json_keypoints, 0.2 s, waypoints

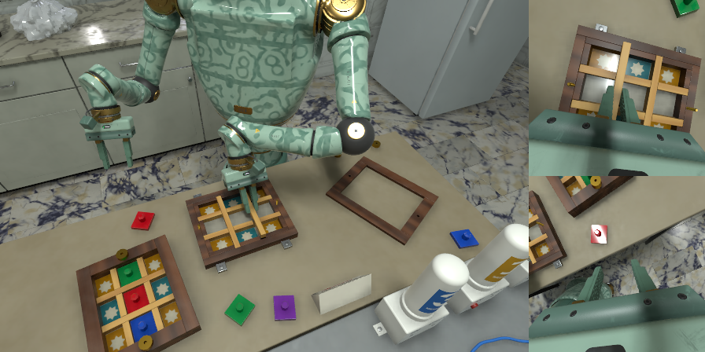R 441 -259 133, 39 16 -91, 42 -91 2, 50. L 416 109 43, 38 30 -88, 62 -78 0, 13. Base. Camera 919 288 761, -65 -18 -74, -28 96 1
{"right": {"points": [394.1, -278.2, 241.5, 425.8, -227.1, 131.9, 455.3, -290.5, 133.3]}, "left": {"points": [369.9, 73.3, 147.9, 425.7, 96.1, 42.8, 405.4, 121.8, 42.7]}, "base": [0.0, 0.0, 0.000]}

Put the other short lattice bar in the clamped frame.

{"right": {"points": [393.9, -278.2, 241.6, 425.6, -227.2, 132.0, 455.2, -290.6, 133.3]}, "left": {"points": [370.0, 73.2, 143.5, 422.2, 101.2, 38.6, 409.8, 116.9, 38.6]}, "base": [-0.1, 0.0, 0.000]}
